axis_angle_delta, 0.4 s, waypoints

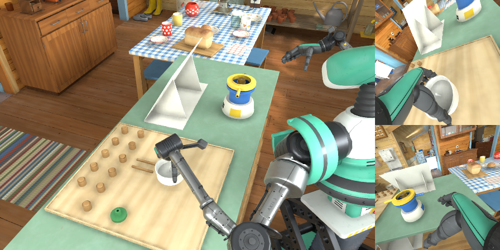R 636 -200 201, -28 71 -65, 92 39 4, 96, tips 15 -12 123, 21 106 124, 4 106 125, -13 107 122, -28 104 102. L 312 517 85, -1 -1 -100, -98 18 1, 96, tips 14 14 122, 21 -102 125, 4 -101 125, -13 -100 122, -27 -93 108. Base. Camera -385 715 858, 73 -27 -63, -35 -94 0

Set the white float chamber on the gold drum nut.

right position: 0.0 0.0 0.0; thumb: 0.0 0.0 0.0
left position: 8.0 -10.9 4.9; rotation: 0.04 0.21 -0.98 1.0; gripper: 8.6; thumb: -0.1 -2.6 0.5; index: -0.1 1.3 0.3; middle: 0.0 0.7 0.0; ring: 0.0 0.4 0.1; little: -0.1 -0.3 -0.1
base: 0.0 0.0 0.0
